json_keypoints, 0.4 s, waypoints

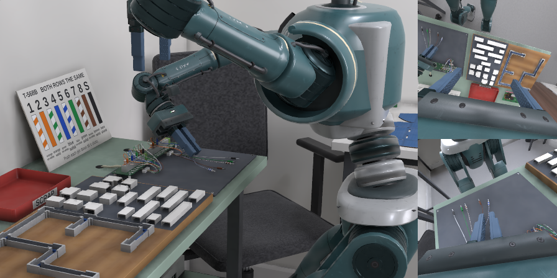R 386 -98 845, -72 22 -65, 28 96 1, 11. L 353 200 1126, 0 0 -100, 0 100 0, 110. Base. Camera -212 1418 1376, 33 -90 -29, -94 -35 1
{"right": {"points": [473.3, -124.3, 923.6, 382.0, -112.8, 845.1, 390.7, -83.4, 845.3]}, "left": {"points": [353.5, 199.9, 1245.7, 353.3, 264.8, 1125.7, 353.6, 134.8, 1125.7]}, "base": [0.0, 0.0, 0.000]}

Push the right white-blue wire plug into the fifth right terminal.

{"right": {"points": [437.0, -115.4, 880.6, 335.9, -93.9, 817.7, 346.5, -65.2, 817.9]}, "left": {"points": [353.8, 199.9, 1245.7, 353.7, 264.8, 1125.7, 353.9, 134.8, 1125.7]}, "base": [-0.2, -0.1, 0.000]}
